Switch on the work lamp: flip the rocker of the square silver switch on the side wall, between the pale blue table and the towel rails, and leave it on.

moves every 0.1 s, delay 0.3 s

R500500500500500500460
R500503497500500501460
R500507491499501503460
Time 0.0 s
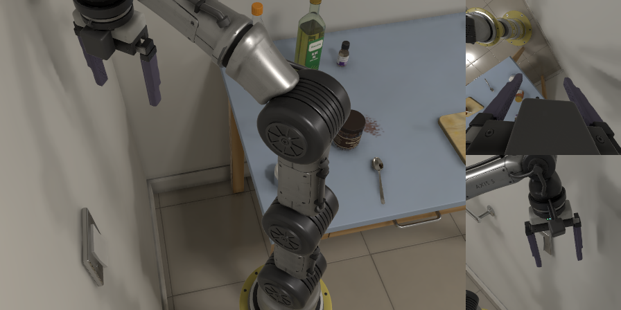C553 R460622374497600509409493541080e518590331

R500514481497502508460
R500523471496503512460
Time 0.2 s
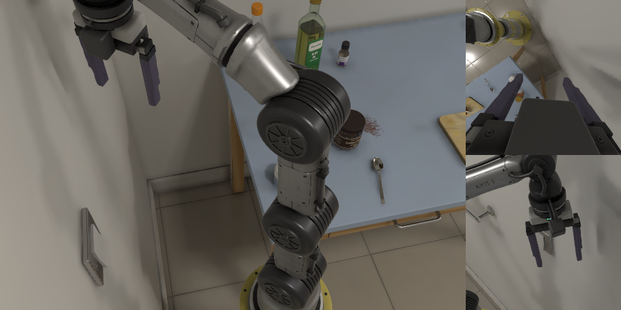C553 R460623374497600509409493541070e518590331

R500528465496504514466
R500529464495504515500
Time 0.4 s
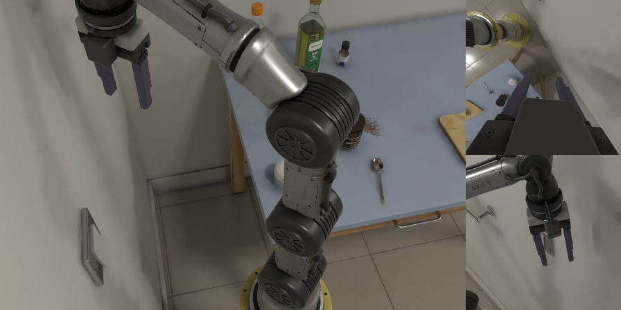C553 R460625371493599508410491542041e520590330

R499528464495503515500
R497528463495503515500
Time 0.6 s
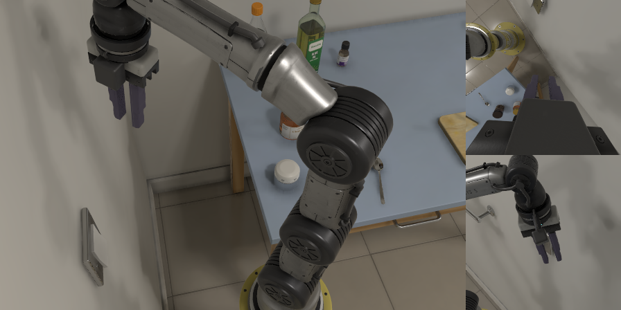C553 R460631364483598505412483545012e527590325

R497528463495504515500
R496528464495504515500
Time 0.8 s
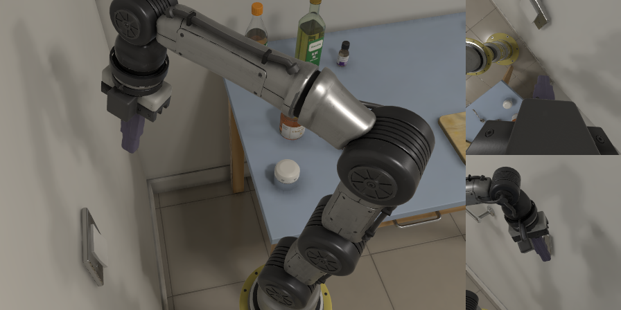C553 R460637356472596502416475548000e537592320

R494527464495503515500
R493526463495503515500
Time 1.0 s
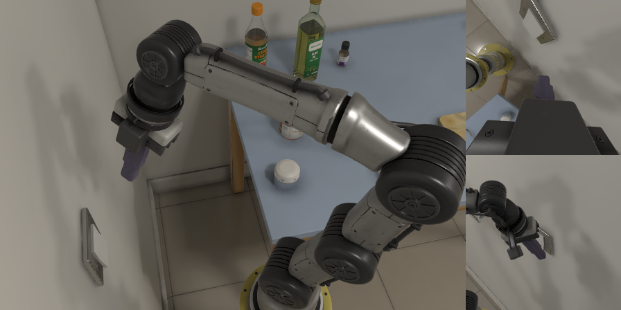C553 R460644348461592499421467551000e546594316

R494521470496503512500
R495514480497502508500
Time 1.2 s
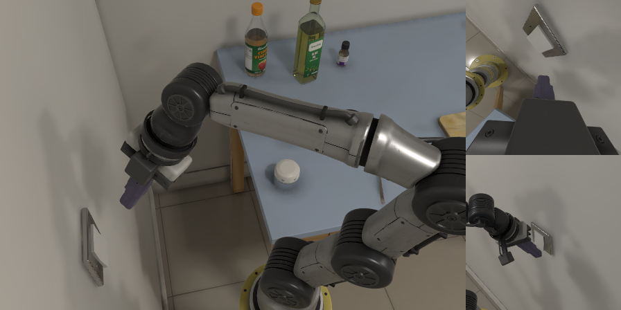C553 R459650340451587497426460555000e555597314

R497507489
hold
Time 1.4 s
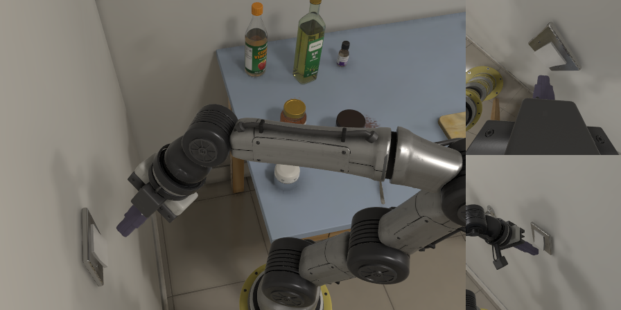C553 R457656332442581496432455558000e564601318

R499500499500500501500
R499499500
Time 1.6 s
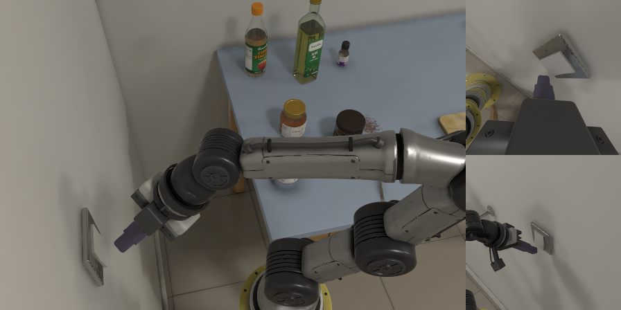C553 R457658328438578495435453560000e567603322

hold
R499500500
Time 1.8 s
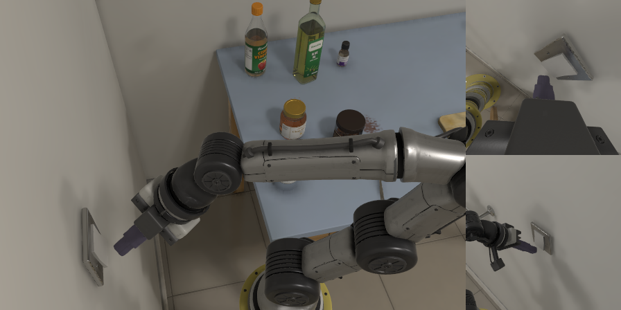C553 R456658328438578495436453560000e568603324

R497500499
R495500499
R494500499
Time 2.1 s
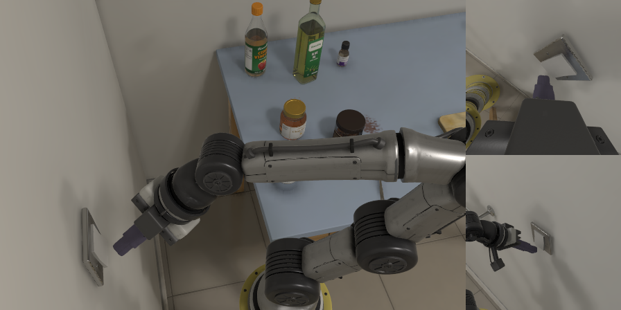C553 R456658328437578495436452560000e568603324

R494500499
R495500498
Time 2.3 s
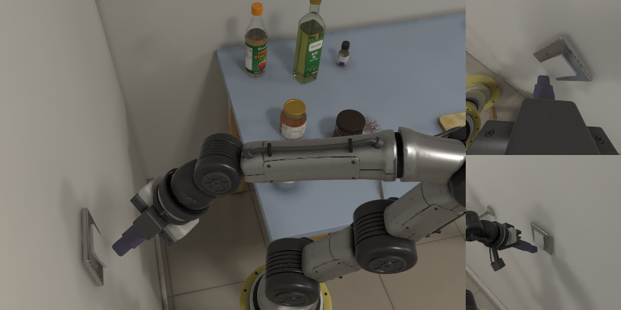C553 R456658328437578495436452560000e567603324

R495500499
R494500498
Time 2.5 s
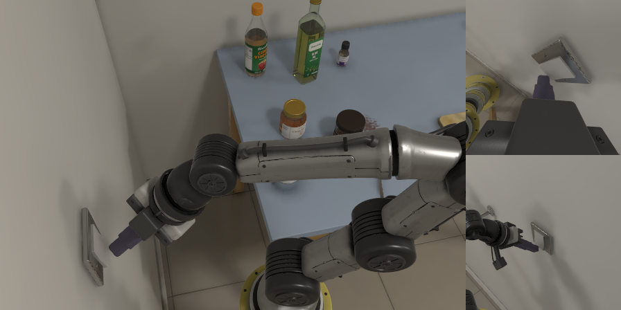C553 R454658327437578495436452560000e566602325

R494500499
R493500498
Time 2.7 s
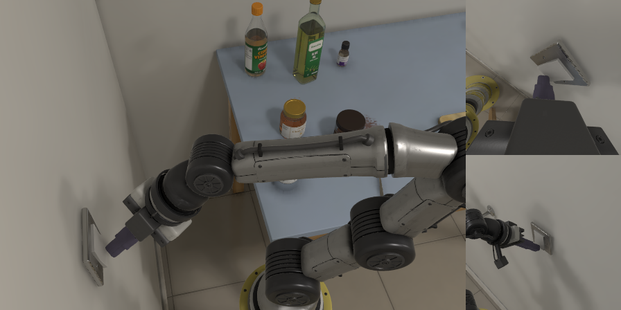C553 R453658327437578495436452560000e565601326

R501500500
hold
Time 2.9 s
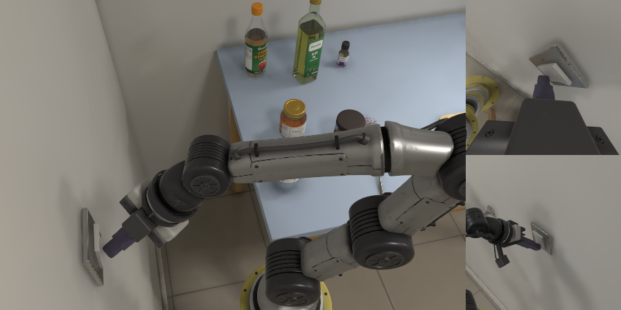C553 R452658327437578495436452560000e564601326

hold
hold
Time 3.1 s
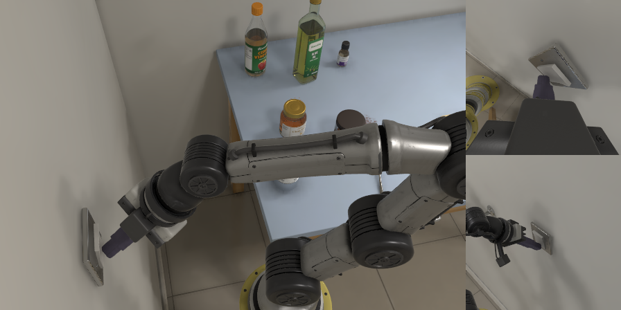C553 R452658327438578495436453560000e563600326

hold
hold
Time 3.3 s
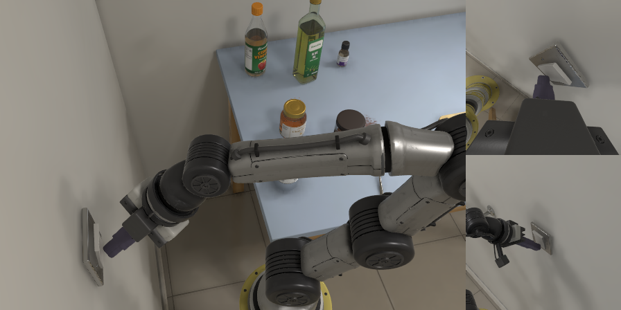C553 R453658327437578495436452560000e564601326

R507499499
R516496499500500500540
R525489500
R532482501500500500540
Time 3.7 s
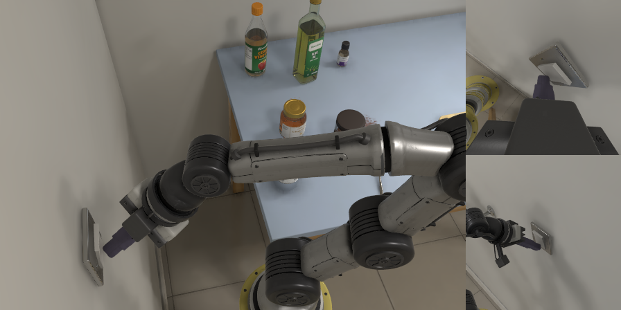C553 R453658327437578495436452560000e564601326

R534475500500500500540
R531471500500500499540
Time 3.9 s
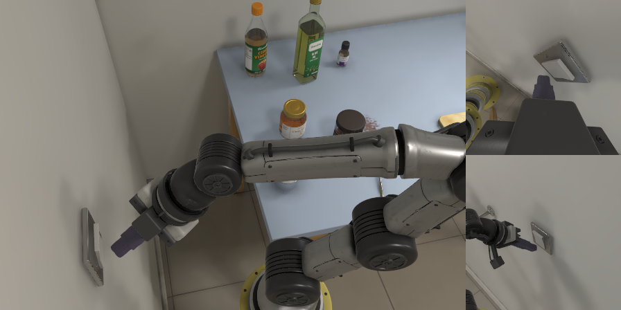C553 R457657327437578495436452560006e568603326

R524475500500500499538
R515483500
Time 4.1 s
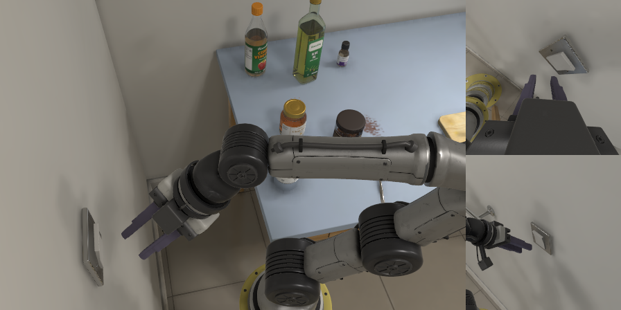C553 R465652327437577495436452560035e575607324

R507491500
hold
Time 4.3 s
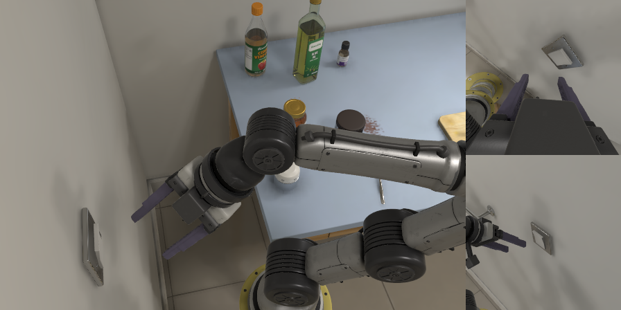C553 R471645327437578495436452560063e580611320

hold
hold
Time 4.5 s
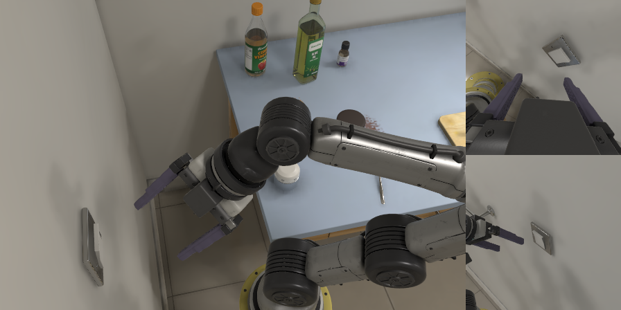C553 R474642327437578495436452560080e582613317

hold
hold
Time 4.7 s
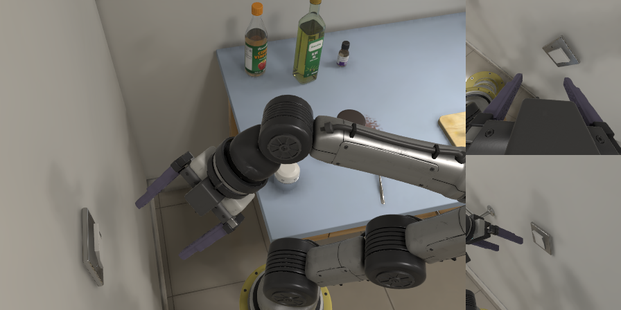C553 R474642327438578495436452560080e582613317

hold
hold
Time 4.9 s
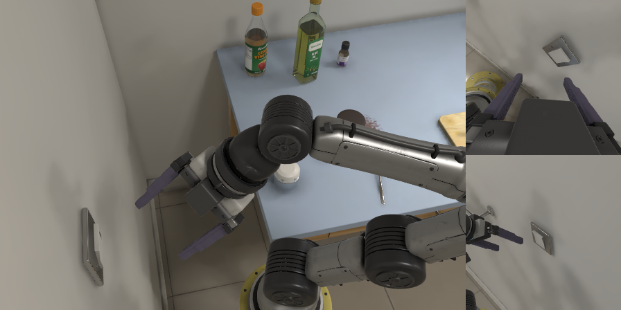C553 R474642327438578495436452560080e582613317

hold
hold
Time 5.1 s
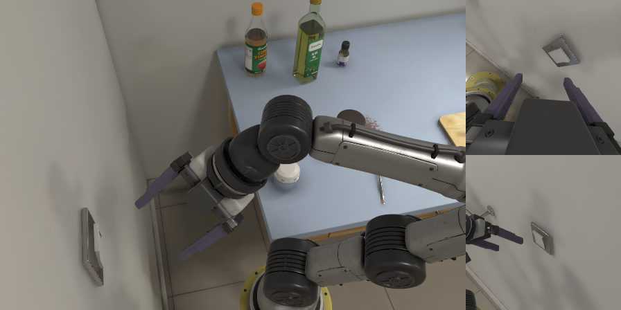C553 R474642327438578495436452560080e582613317

hold
hold
